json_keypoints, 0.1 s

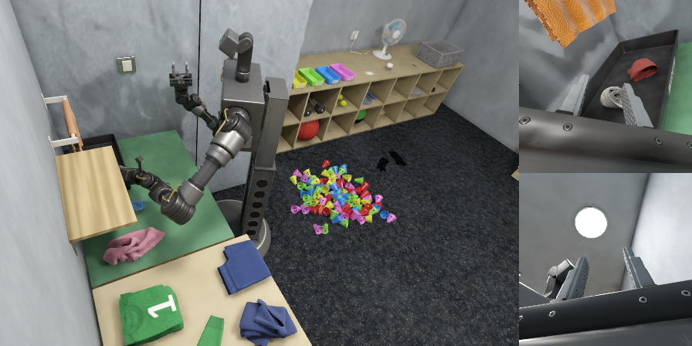R 340 -194 1276, 0 24 97, 99 16 -4, 50. L 595 180 919, 84 -52 -16, -50 -63 -59, 46. Base. Camera 155 1322 2058, -14 -71 -69, -99 6 15
{"right": {"points": [340.5, -223.6, 1160.0, 305.9, -200.1, 1277.8, 374.7, -188.6, 1275.0]}, "left": {"points": [493.9, 242.2, 938.2, 578.4, 159.6, 899.4, 611.3, 201.0, 938.6]}, "base": [0.0, 0.0, 0.000]}

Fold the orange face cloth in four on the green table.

{"right": {"points": [340.5, -223.9, 1159.9, 306.0, -200.4, 1277.7, 374.8, -189.0, 1274.9]}, "left": {"points": [510.1, 244.3, 940.4, 595.8, 158.8, 913.4, 627.5, 204.4, 942.9]}}
